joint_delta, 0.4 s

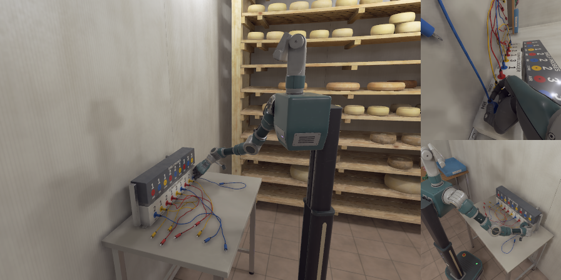R joints 15 36 21 39 86 -63 -151, 509 -528 34, 63 -24 -74, 35 94 -1, 2, tips 18 34 106, 19 58 107, 7 45 63, -10 43 56, -22 41 51. Torso joints 866. Base. Camera 411 1027 733, -1 -96 -27, -100 1 -2

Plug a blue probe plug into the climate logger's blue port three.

R541507491447496499477498t504530477i507472476m500500499r500500500l500500499 B500500500
